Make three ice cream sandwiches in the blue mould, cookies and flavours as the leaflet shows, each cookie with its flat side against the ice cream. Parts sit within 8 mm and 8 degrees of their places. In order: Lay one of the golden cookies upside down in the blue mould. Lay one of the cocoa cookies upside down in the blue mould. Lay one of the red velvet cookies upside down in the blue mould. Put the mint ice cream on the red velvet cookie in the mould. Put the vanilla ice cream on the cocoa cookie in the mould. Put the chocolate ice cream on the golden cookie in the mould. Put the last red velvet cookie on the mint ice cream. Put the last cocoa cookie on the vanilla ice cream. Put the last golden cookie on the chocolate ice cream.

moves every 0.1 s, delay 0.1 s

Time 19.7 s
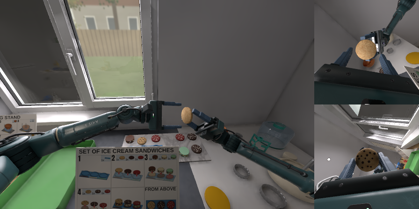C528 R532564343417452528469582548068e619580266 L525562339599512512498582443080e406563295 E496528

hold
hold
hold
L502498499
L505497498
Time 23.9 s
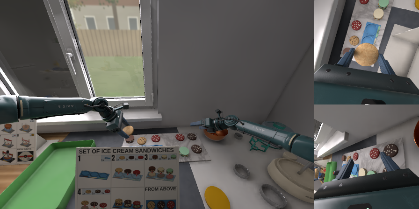C528 R564618387447561558584550524079e613560286 L460605360538590520516515402069e399529291 E496528

R506540522497508476500 L491556513488490512500e534536522
R505538520497508476500 L494556510490491510500
R504533517497508478500 L496550506494494506500
R503528513498506482500e460508519 L498541503498498503500
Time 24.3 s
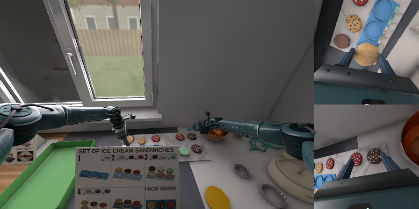C528 R567635397478577560598518513079e597555301 L455629366519598507530501405069e415543301 E496528

R502521508499504489500e474516510 L499529501
R501516503499502495500 L501518501
R501510501 L501509501
R500505500 L500504500
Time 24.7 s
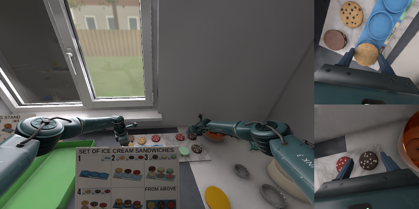C528 R568644402496581559600500507079e585560306 L455643367516599505532500405069e420553302 E496528

hold
R499501499
L500500500
hold
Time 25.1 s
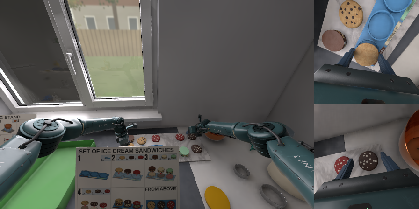C528 R568645402496581559600500507079e584561306 L455644367516599505532500405069e421554302 E496528

hold
R500507500 L502507499
R500513500 L503513498
R500513500 L502514498
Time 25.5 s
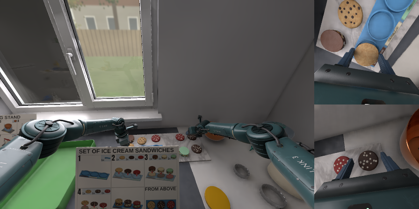C528 R568647402496581559600500507079e583562307 L455646367516599505532500405069e421555303 E496528

R500508500 L501511499500499500511
R500505499 L501506500
L500503500500500500500
L500501500
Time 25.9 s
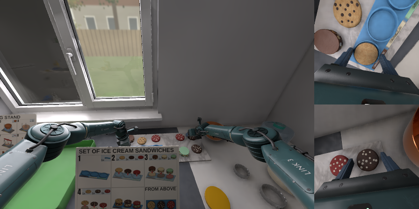C528 R568650401496581559600500507079e582566306 L456650366516598506532500405080e422558302 E496528

hold
hold
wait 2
R500503501
R500506501500500500497
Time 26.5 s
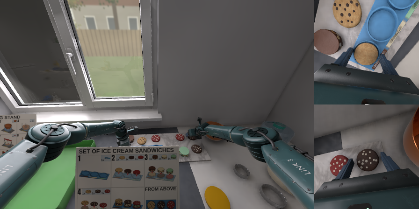C528 R568651402496581559600500507079e581566306 L456650366516598506532500405080e423558302 E496528

R500506500
R500503500500500500497
hold
R500500500500500500497
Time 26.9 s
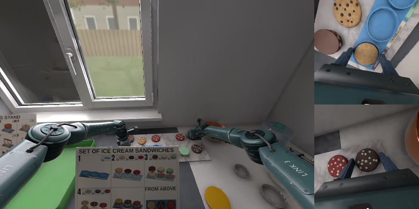C528 R568652401496581559600500507073e580568306 L456650366516598506532500405080e423558302 E496528

hold
R500500500500500500497
hold
R500500500500500500497
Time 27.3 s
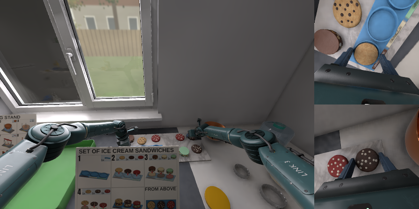C528 R568652401496581559600500507069e580568306 L456650366516598506532500405080e423558302 E496528

R500499500 L500499500
R500494500500500500497 L500495500
R500488499500501501500 L500489500
R495480496497501506500 L501479499500500498500
R490474491493502512500 L502470498501499496500
